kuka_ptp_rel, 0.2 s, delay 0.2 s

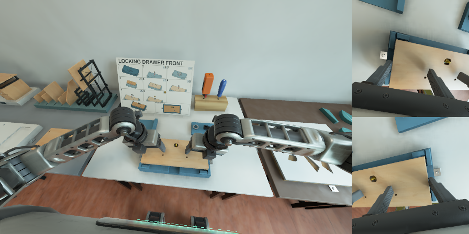R joints 57 38 -84 126 -124 81 85, 320 -64 86, 10 20 -97, 1 -98 -20, 82. L joints 28 43 -51 130 -130 93 65, 321 120 86, 11 -21 -97, -2 -98 21, 82. Torso joints 463. Base. Camera 117 7 532, 65 6 -76, 9 -100 0

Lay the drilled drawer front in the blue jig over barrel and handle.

R: PTP_REL {A1 -0.08, A2 -0.02, A3 -0.06, A4 -0.12, A5 -0.10, A6 -0.10, A7 -0.06}
R: GRIP(79.7)
L: PTP_REL {A1 -0.25, A2 0.22, A3 -0.05, A4 0.00, A5 -0.14, A6 -0.31, A7 -0.11}
L: GRIP(79.5)
